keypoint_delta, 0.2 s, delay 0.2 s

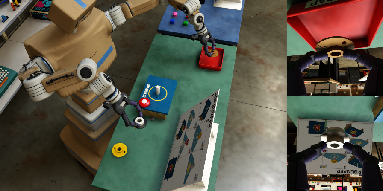R -64 987 638, 56 81 -16, 28 0 96, 31, tips 0 -25 146, 0 23 146. L 347 1145 1181, 47 85 -23, 42 1 91, 26, tips 0 22 130, 0 -20 130. Base. Camera 1215, -3 79 61, 100 4 0

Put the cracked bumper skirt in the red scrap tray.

R500500500503500514495500486t500512496i500484496 L506503504494500489508500516t500493497i500511496 B500500500
